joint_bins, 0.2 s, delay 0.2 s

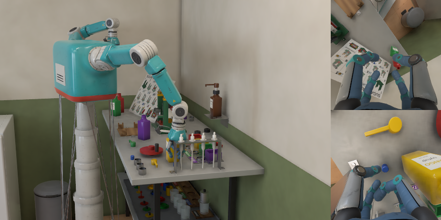R joints 57 99 -119 88 132 -35 -45, 215 -634 53, -4 14 -99, 97 26 0, 30, tips 0 -22 123, -17 0 87, 0 22 123, -25 0 123. L joints 69 93 -37 128 -62 104 -131, 304 349 415, -1 0 -100, -99 14 1, 41, tips 0 27 123, 27 0 123, 0 -27 123, -27 0 123. Torso joints 593. Base. Camera -678 -2239 646, 46 87 -21, 89 -47 0

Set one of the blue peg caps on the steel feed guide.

128 128 128 128 128 128 128 61 128 128 128 128 128 128 128 128 128 128 128 128 128 128 128 128 128 128 128 82 128 128 128 128 128 128 128 128 128 128 128 128 128 128 128 128
